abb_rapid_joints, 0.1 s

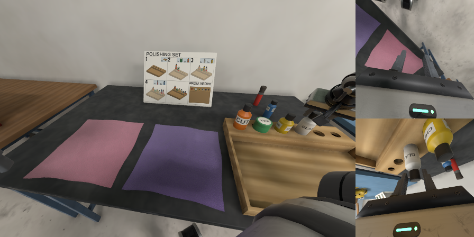R joints 119 127 -96 122 -128 93 -126, 222 -632 135, 24 -56 -79, 92 39 0, 38. L joints 114 59 -89 119 112 -103 62, 349 230 201, 0 0 -100, 0 100 0, 44. Torso joints 313. Base. Head -24 39. Camera 118 -35 397, 71 -32 -63, -41 -91 0
T_ROB_R: MoveAbsJ [118.9,126.5,-96.1,121.9,-128.1,93.0,-125.7], vmax, fine, tool0;
T_ROB_R: g_MoveTo 37.7;
T_ROB_L: MoveAbsJ [114.4,59.3,-88.6,118.9,112.2,-103.3,62.2], vmax, fine, tool0;
T_ROB_L: g_MoveTo 44.0;
Set_torso [312.9];
Set_base [0.0,0.0,0.0];
Set_head [-24.3,39.1];

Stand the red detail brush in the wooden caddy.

T_ROB_R: MoveAbsJ [118.7,125.9,-94.5,122.0,-127.2,94.3,-125.9], vmax, fine, tool0;
Set_base [-0.2,0.0,0.0];
Set_head [-24.2,39.0];
